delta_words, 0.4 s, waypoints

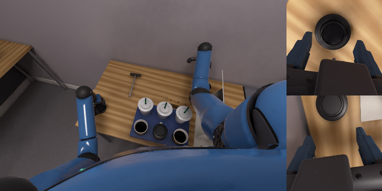R 421 698 567, 31 95 -8, -23 -1 -97, 76. L -302 743 358, -5 98 20, 97 0 24, 77. Base. Head -14 60. Camera 813, 0 87 50, 100 0 0

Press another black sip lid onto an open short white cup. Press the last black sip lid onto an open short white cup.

R right 66 down 45 near 15 cw 7 L left 1 down 2 away 2 tipaway 0 B500500500
